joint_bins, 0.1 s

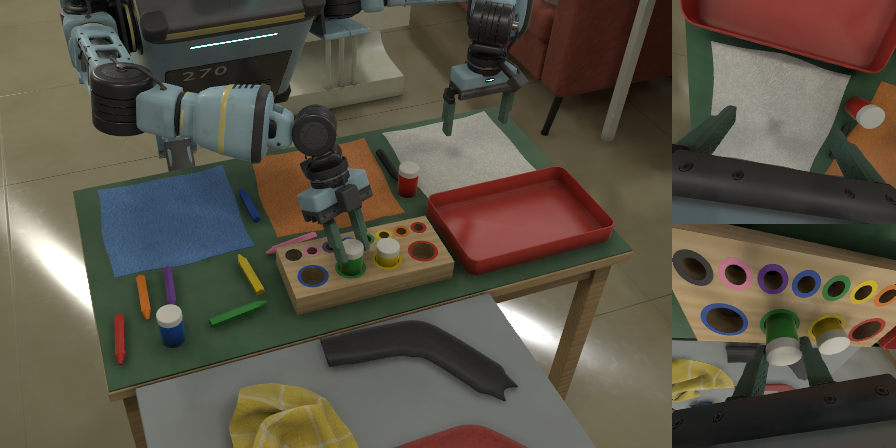R joints 133 3 -99 70 -101 67 -130, 658 60 845, 43 15 -89, -35 94 -1, 38. L joints 142 75 -95 114 99 -99 40, 448 396 884, 0 0 -100, 0 -100 0, 110. Torso joints 276. Base. Camera 1518 -304 1731, -70 27 -67, 35 94 1

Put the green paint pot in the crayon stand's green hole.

127 128 128 129 127 128 129 79 128 128 128 128 128 128 128 255 128 128 128 128
